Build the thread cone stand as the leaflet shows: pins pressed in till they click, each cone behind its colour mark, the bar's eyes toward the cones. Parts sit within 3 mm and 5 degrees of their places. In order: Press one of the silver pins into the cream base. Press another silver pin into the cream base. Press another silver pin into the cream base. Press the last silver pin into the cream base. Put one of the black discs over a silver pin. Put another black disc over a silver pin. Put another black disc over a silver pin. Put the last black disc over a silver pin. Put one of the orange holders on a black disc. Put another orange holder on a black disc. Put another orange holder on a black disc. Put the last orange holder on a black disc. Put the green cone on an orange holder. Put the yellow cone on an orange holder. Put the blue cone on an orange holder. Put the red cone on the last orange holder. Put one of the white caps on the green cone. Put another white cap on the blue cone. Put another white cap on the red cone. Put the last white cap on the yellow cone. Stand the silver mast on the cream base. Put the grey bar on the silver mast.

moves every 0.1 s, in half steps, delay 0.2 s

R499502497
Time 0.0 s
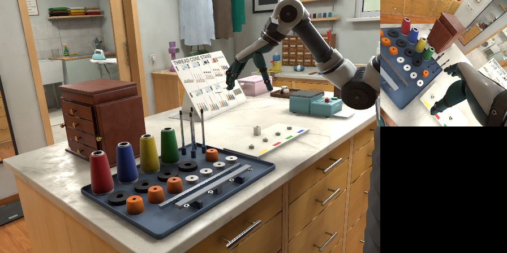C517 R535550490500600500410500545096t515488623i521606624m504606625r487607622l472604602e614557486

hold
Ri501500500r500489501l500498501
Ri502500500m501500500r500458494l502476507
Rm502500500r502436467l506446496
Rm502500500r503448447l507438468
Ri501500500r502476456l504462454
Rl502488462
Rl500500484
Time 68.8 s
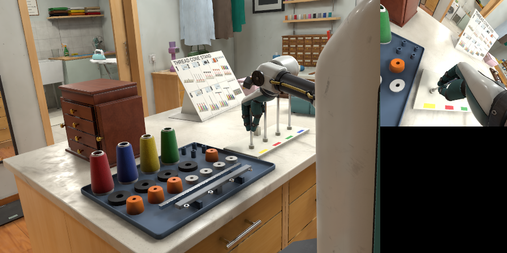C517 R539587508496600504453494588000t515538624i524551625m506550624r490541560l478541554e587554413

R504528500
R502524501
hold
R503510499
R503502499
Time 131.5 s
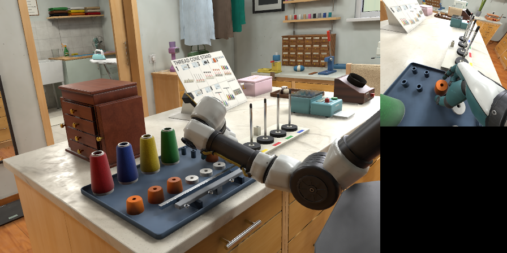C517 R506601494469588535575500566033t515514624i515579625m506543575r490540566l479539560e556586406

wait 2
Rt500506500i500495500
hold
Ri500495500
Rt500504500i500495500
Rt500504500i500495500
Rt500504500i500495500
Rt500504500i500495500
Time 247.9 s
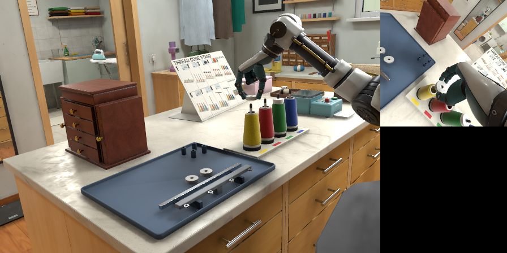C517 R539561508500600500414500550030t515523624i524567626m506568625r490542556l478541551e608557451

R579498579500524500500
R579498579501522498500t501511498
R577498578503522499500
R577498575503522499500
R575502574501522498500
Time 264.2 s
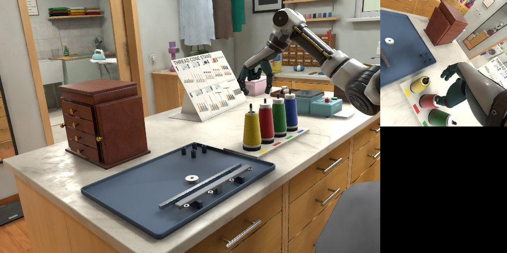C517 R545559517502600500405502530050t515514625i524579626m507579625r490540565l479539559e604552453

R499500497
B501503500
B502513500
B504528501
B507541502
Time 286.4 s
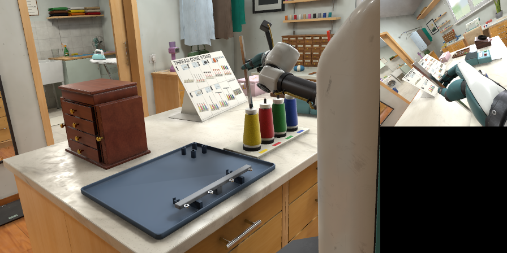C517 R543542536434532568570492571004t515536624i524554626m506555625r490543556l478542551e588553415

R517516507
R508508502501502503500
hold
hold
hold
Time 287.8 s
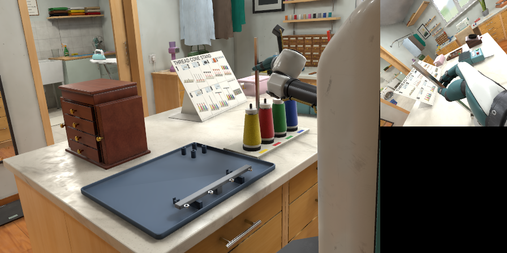C517 R551544540437525574576498565004t515536624i524554626m506555625r490543556l478542551e587554415

hold
R501506498
R499508497
R499508495
R499508495
R501512498t505539479i495477488
R503518499
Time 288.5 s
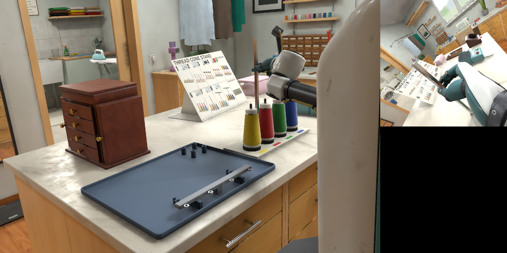C517 R551545540437525574576498565004t515536624i524554626m506555625r490543556l478542551e588554414

R502518501
R504514500
R504510500
R504510500
hold
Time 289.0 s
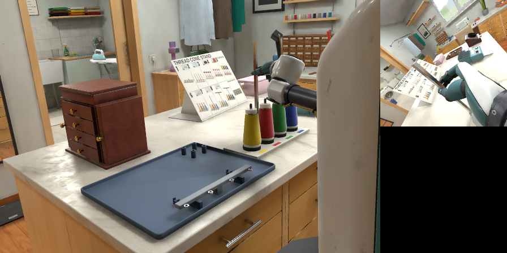C517 R550548539437525574576498565004t514536624i523554626m506555625r490543556l478542551e587555414

hold
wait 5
R506516501
R510528503
R508538502
R505534503
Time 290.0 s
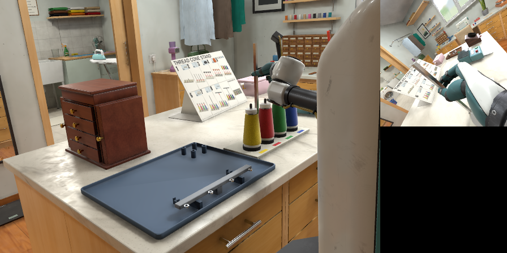C517 R550549539437525574576498565004t514536624i523554626m506555625r490543556l478542551e587556414

R503524502
hold
R503506499
hold
hold
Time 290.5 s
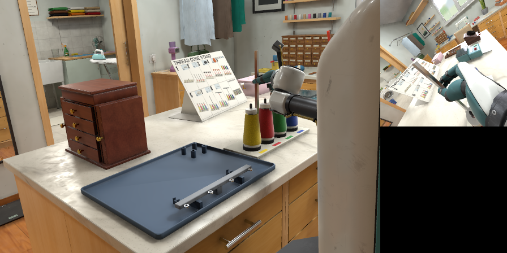C517 R551555540437525574576498565004t515536624i523554626m506555625r490543556l478542551e586558413

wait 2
R503504502t502521492i498488495m500489494
Rt499500500i500499500m500499500
Rt500498500i500502500m500502500
R506502497t500497500i500504500m499504500
R519502483t500492499i501514500m500511499r500499502l500499501
R527500470498500499500t500490499i500513499m500512499r500497503l500500503
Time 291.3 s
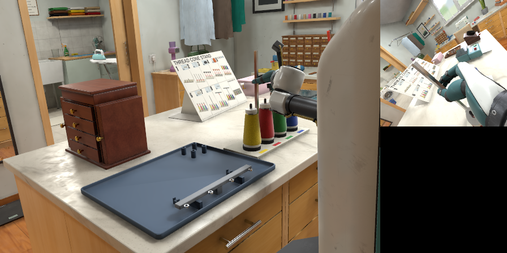C517 R551555540437525574576498565007t515533625i523556626m506556626r490543556l478542551e586558413

R511488462495502492500t500494500i500508499m500508500r500498506l500499503
R485472459489504487500t500498500r500499504l501498506
R459458451483508478500r500500503
R443450443478508471500t500501500r500500502l500500503
R432452439478504466500r500500502l500500502
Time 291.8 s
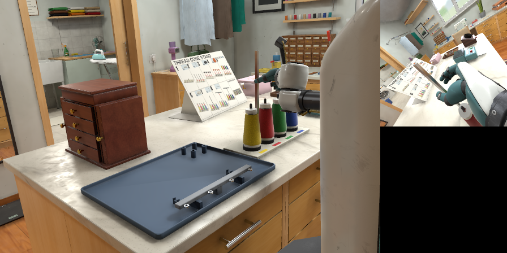C517 R552552532440531574577497564028t515525624i523568625m506568625r490540561l478540555e600549411

R424460439480500467500r500500502
R418476438485494466500r500500502
R412490437488486465500r500500502
R415506436489480468500
R424514437489478471500
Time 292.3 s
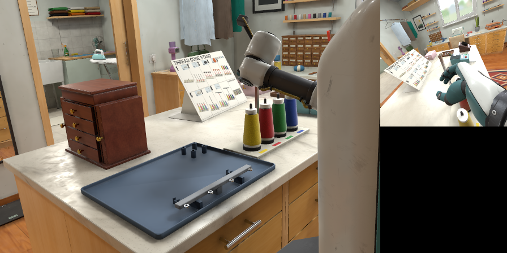C517 R534543517454557568576486563027t515526624i523568625m506568625r490540564l478539559e586556414

R434522435488474472500
R442524433487472474500
R446528434486470476500
R451532437488472477500
R465534449491478483500
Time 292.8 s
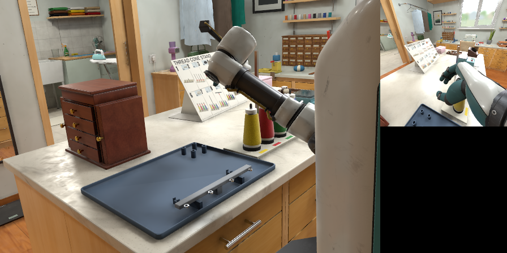C517 R514546500460575552556475579027t515526624i523568625m506568625r490540566l478539559e569567411

R479532465493484489500
R493522484
R500510496498496499500
hold
hold
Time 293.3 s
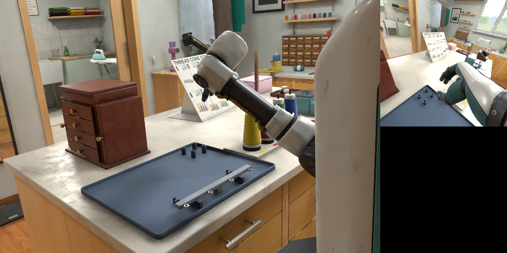C517 R504553488463584540538474589027t515526624i523568625m506568625r490540566l478539559e563572407

hold
hold
R508504502
R510504503
hold
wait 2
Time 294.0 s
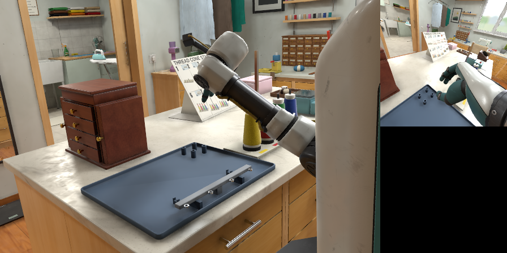C517 R505554488463584540538474589027t515526624i523568625m506568625r490540566l478539559e564572407

B499499501
B497495503
B494490507
B491484511
B489479514
B486473517
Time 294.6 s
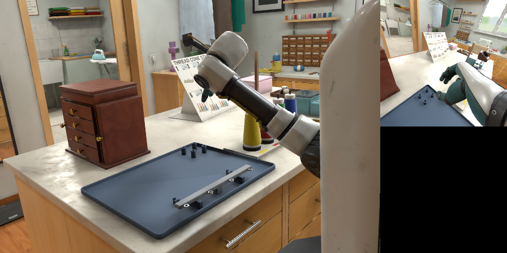C517 R504554488463584539537474589027t515526624i523568625m506568625r490540566l478539559e566572409

B483468520
R491502495501500498500 B481465523
B480463526
B479462528
B478461528
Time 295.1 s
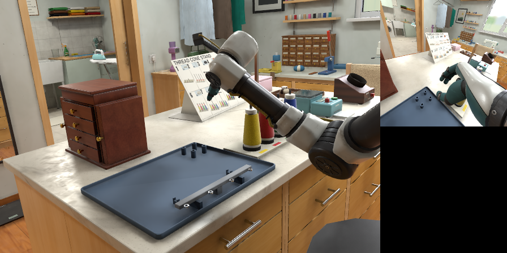C517 R508554494460584537530475592027t515526624i523568625m506568625r490540566l478539559e569574416

B477459529
B477459529
B478459529
B478460528
B479462526
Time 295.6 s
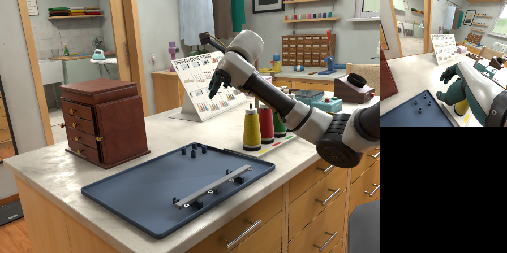C517 R510554501457584532521474594027t515526624i523568625m506568625r490540566l478539559e578574430

B481465524
B483468523
B485472520
B487476516
B489482513
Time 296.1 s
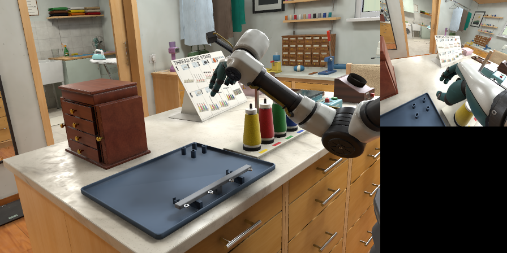C517 R511554507454584528512474596027t515526624i523568625m506568625r490540566l478539559e585574443

B492487510
B496492506
hold
hold
hold
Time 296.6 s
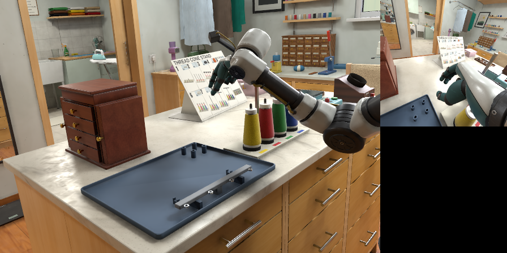C517 R511554510452584526507474596027t515526624i523568625m506568625r490540566l478539559e588574449

hold
hold
hold
hold
hold
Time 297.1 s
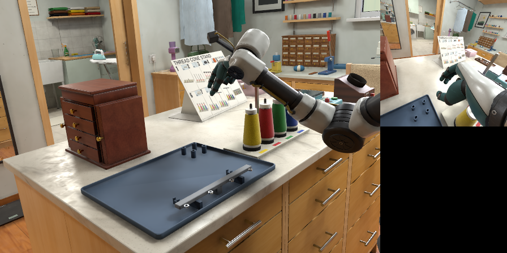C517 R510554510453584526507474596027t515526624i523568625m506568625r490540566l478539559e588574450

R498512476500494496500
R496524451499486490500
R494538427498478483500
R493544413499472478500
R493550405498470476500
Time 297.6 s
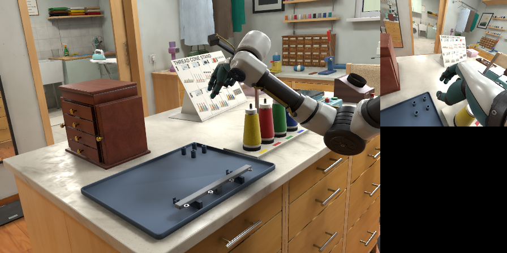C517 R510556506454586524502474597027t515526624i523568625m506568625r490540566l478539559e588576448

R491552402498468476500
R491552402497468477500
R491552402495470476500
R491552402496470475500
R491552402498468476500
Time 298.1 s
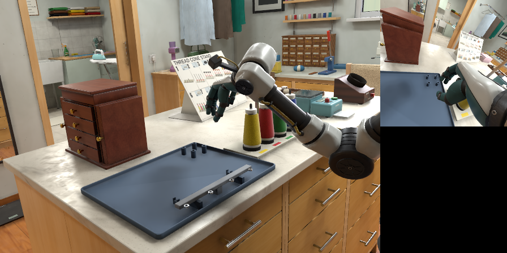C517 R508568484466593513475478594027t515526624i523568625m506568625r490540566l478539559e586586434

R491552402497468477500
R491554402497470477500
R491552404497470477500
R492550407497472477500
R493540424499476481500
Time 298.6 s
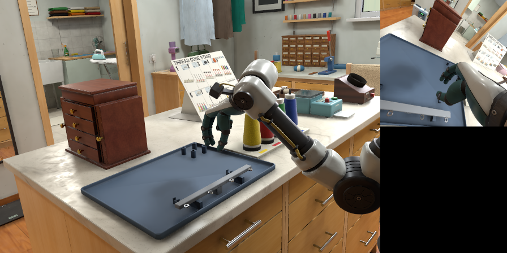C517 R506582457486599503444489582027t515526624i523568625m506568625r490540566l478539559e578594411

R495528446498484487500
R498514471499492495500
R500506488499496497500
hold
hold
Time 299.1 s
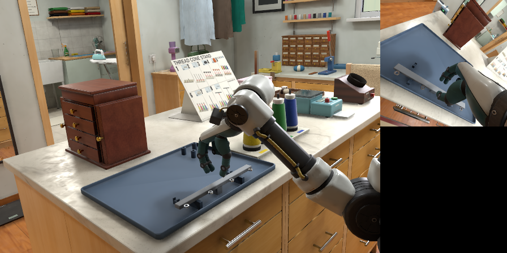C517 R505591440499600501430499571027t515526624i523568625m506568625r490540566l478539559e574595392

hold
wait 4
R498500496
R497500494
hold
hold
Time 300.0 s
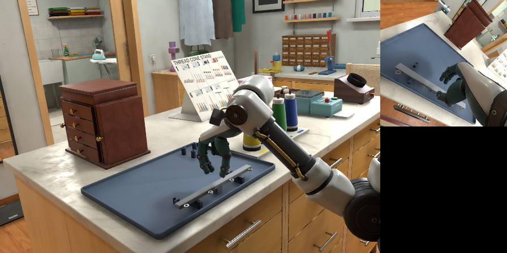C517 R505591440500600501429499571027t515526624i523568625m506568625r490540566l478539559e574595392

hold
R503522499500502500500t500497500i501502500m500503500
R504544500
R505548499
R502532497i500501500
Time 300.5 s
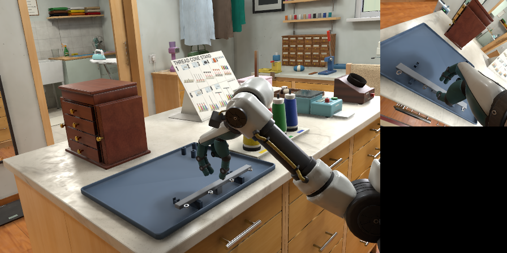C517 R505594440500600500430500571029t515525624i524569625m506569625r490540566l478539559e574595391

R499516497500500500500
hold
R501502498
hold
hold
Rt500505500i500496500m500495500
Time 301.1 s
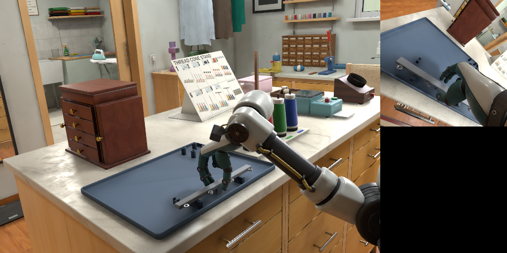C517 R505599440500600500430500571032t515523624i524570625m506570625r490540566l478539559e579597391

R499502497
Ri500496500m500495500
Rt500504500i500496500m500495500
R501502498t500503500i500496500m500495500
Rt500503500i500496500m500495500
Rt500503500i500496500m500495500
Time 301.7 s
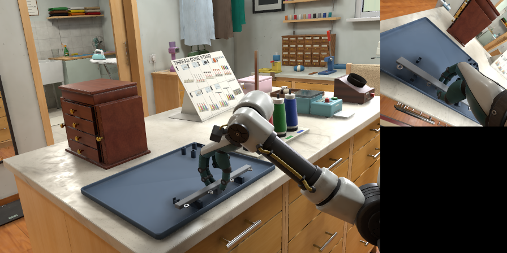C517 R505600440500600500430500571022t515528624i524566625m506565625r490540566l478539559e579597390

Rt500501500i500496500m500499500
Rt500499500i500495500
Rt500502500i499500500m500498499
Rt501509498i499498499m500495498r500500499
R501498498t502516496i499496498m500492497r500500497l501500497
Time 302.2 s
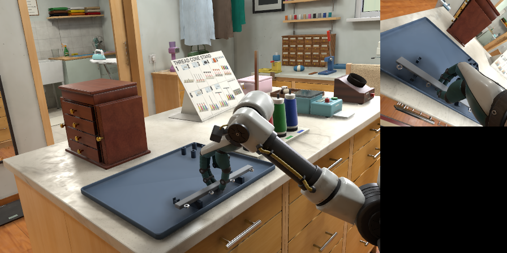C517 R505600440500600500430500571016t515529625i524560626m506561626r490540566l478539559e579597390

R501480498t502519494i499493497m500491496
R500460500t501517494i499492497m499491496r500500497
R497448505m499490496r500500497l501500498
R494446515503498499500l500500498
R487442539505496496500r500500497l500500498
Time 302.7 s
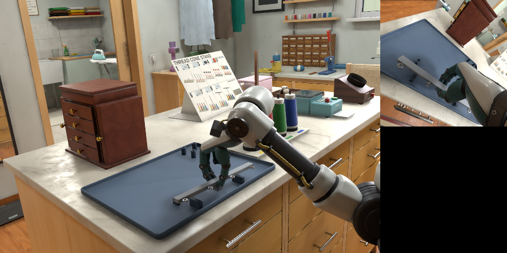C517 R505596440500600500430500571013t515532624i524560625m507560625r490540563l479539556e577596391

R479438564510494492500r500501497l500500498
R473438582512494491500
R472438588514492492500r500501498l500501498
R475436590513492494500
R481436591513492494500
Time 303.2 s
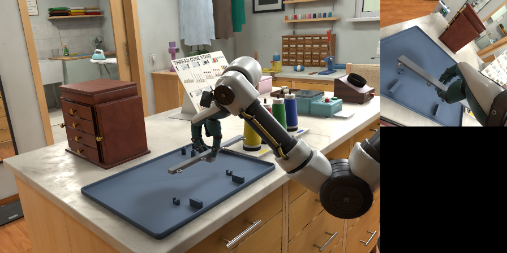C517 R501581452505600506427499569013t515532624i524560625m506559626r490540558l479540553e566589406

R488436591511494493500r499501499l500501499
R496434590509496493500
R506430589508500495500
R516430588506502497500r500501499
R524432586504502498500
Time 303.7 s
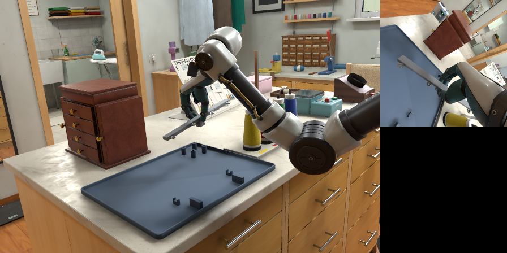C517 R497564477511598516423498564013t515532624i524560625m506559626r490541557l478541552e559573427

R533430586
R540430582500502500500
R546432580500504500500
R552434577499504502500
R559436574496504502500
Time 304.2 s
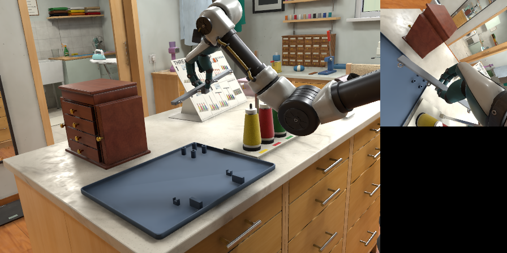C517 R503546500514597518424499565013t515532624i524560625m506559626r490542556l478541551e559556444

R570438571495504504500
R576442568494504506500
R584448563492504509500
R588450559491504511500
R593452559489504510500
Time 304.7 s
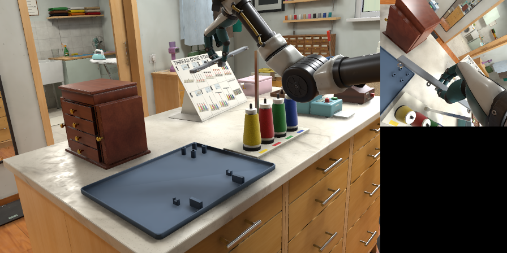C517 R519530520512598513427500568013t515532624i524560625m506559626r490542556l478541551e566541457

R592456556489504510500
R587466553491504511500
R578480546492504509500
R555502532494504506500
R532520517
